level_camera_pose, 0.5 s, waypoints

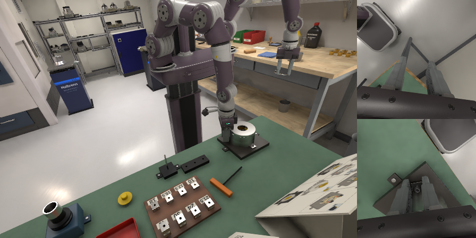R 155 532 633, 1 100 0, 5 0 100, 23. L 516 359 912, 0 100 1, 91 1 -41, 40. Base. Camera 1420, -6 54 84, 99 12 0
R539633408501600500505500600023 L629590478500600501591501459040 B500500500

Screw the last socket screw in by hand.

R537633408500600500506500600017
